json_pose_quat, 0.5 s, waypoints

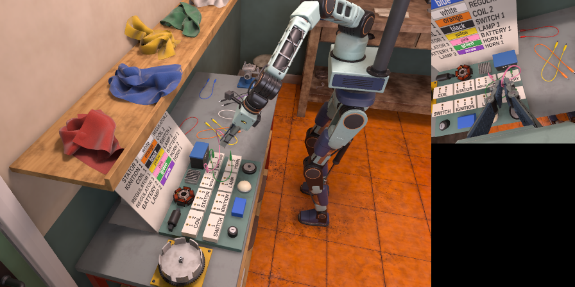R 457 572 966, 49 0 -87, 3 -100 2, 8. Base. Camera 243 1424 1721, 21 -72 -66, -97 -25 -3
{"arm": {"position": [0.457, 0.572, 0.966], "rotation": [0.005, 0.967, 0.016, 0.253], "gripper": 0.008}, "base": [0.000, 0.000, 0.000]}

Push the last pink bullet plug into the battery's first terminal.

{"arm": {"position": [0.508, 0.568, 0.899], "rotation": [-0.002, 0.965, 0.000, 0.264], "gripper": 0.000}}
